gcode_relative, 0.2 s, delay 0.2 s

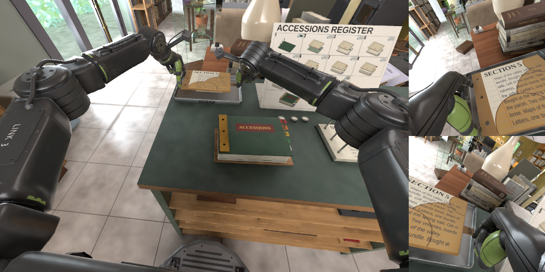R 703 -57 68, 18 10 -98, 97 -20 15, 0, tips 21 44 80, 16 56 127, 6 44 75, -10 40 66, -20 34 61. L 724 169 73, 3 -32 -95, -99 -16 2, 56, tips -4 -1 122, 11 -101 124, 6 -44 71, -10 -40 63, -21 -39 57. Base. Head 7 49. Camera 102 10 434, 65 8 -75, 12 -99 0

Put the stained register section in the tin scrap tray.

T1 G91 G1 X3.5 Y1.3 Z-2.3
T2 G91 G1 X3.8 Y1.1 Z-2.1 A-0.2 B-0.1 C-0.1 S52.7
